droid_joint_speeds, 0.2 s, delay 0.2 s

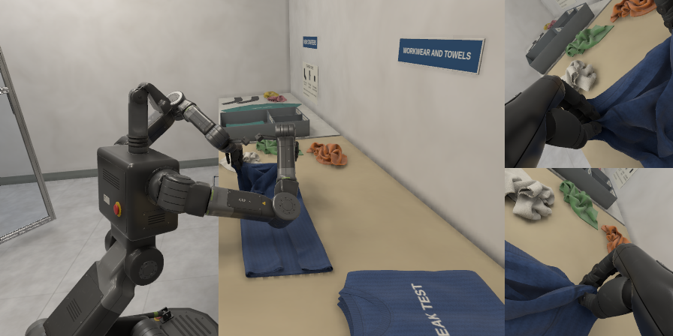R joints 76 33 -36 94 63 -80 3, 621 -134 942, 16 13 -98, 76 62 21, 2, tips 14 36 125, 21 52 126, 5 55 126, -13 47 122, -27 49 109. L joints 130 4 -102 108 77 -104 128, 473 -5 942, 18 10 -98, -85 -49 -20, 0, tips 18 -39 124, 23 -53 126, 5 -47 126, -13 -47 122, -28 -49 109. Torso joints 165. Base. Camera -338 -1045 1458, 60 71 -37, 74 -67 -6

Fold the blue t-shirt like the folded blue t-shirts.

[0.00, -0.01, 0.00, -0.01, 0.00, 0.00, 0.00, 1.00, 0.000, 0.000, 0.000, 0.000, 0.000, 0.000, 0.000, 0.000, 0.000, 0.000, 0.000, 0.000, 0.000, 0.000, 0.000, 0.00, 0.01, 0.00, 0.00, 0.00, 0.01, 0.00, 1.00, 0.000, 0.000, 0.000, 0.000, 0.000, 0.000, 0.000, 0.000, 0.000, 0.000, 0.000, 0.000, 0.000, 0.000, 0.000, 0.000, -0.133, -0.193, 0.00]
